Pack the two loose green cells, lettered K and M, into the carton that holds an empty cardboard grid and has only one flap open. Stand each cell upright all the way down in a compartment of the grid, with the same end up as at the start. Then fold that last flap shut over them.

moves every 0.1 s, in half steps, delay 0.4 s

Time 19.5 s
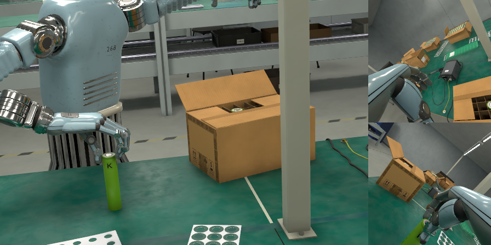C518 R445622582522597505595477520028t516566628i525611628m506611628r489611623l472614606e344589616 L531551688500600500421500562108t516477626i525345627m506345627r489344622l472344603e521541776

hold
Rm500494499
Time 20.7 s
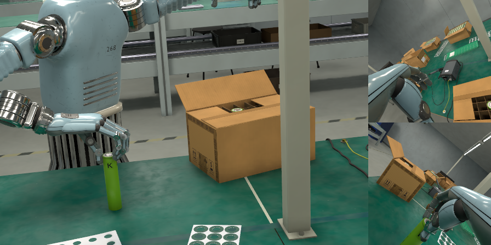C518 R445621582522598505595478520026t516570627i525612628m506613628r489606623l472609606e344589616 L531551688500600500421500562108t516477626i525345627m506345627r489344622l472344603e521541776

R576446556503492502500
R576448559503492502500e556474467
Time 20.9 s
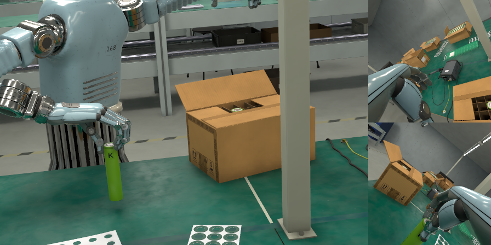C518 R447614583521598505595478521026t516569627i525612628m506613628r489606623l472609606e344583614 L531551688500600500421500562108t516477626i525345627m506345627r489344622l472344603e521540776

R577448557503490502500e567478466
R577448557503490502500e576486468
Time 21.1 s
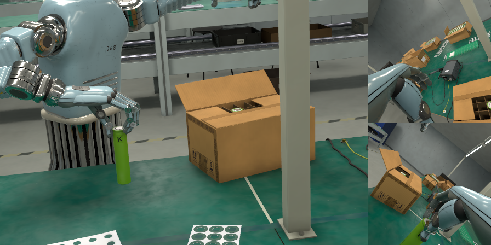C518 R454606588519598506595480523026t516570627i525612628m506613628r489606623l472609606e348578611 L531551688500600500421500562108t516477626i525345627m506345627r489344622l472344603e521540776

R577448557503492502500e580492471
R579448558502492501500
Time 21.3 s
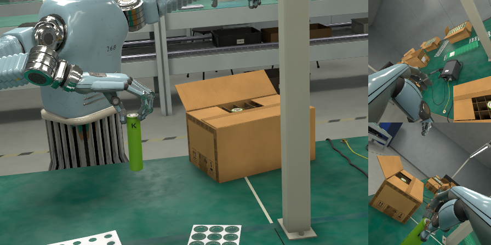C518 R460602593518598508595481526026t516570627i525612628m506613628r489606623l472609606e353575607 L532551688500600500421500562108t516477626i525345627m506345627r489344622l472344603e521540776

R580454560503490500500
R582460561504490501500
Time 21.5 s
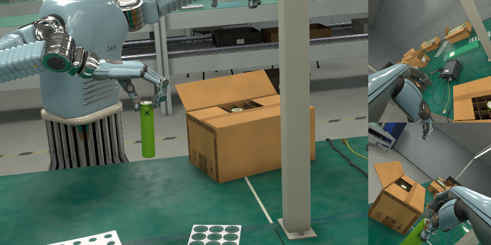C518 R471595601515598510594483530026t516570627i525612628m506613628r489606623l472609606e361572603 L531551688500600500421500562108t516477626i525345627m506345627r489344622l472344603e521541776

R583466562503490502500
R585472563503492502500
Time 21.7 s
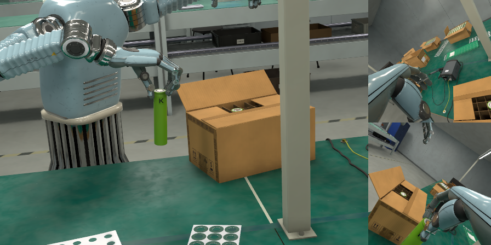C518 R479590608512599511593485533026t516570627i525612628m506613628r489606623l472609606e370571600 L532551688500600500421500562108t516477626i525345627m506345627r489344622l472344603e521541776

R585480566503492502500
R587486567502492501500e600490514
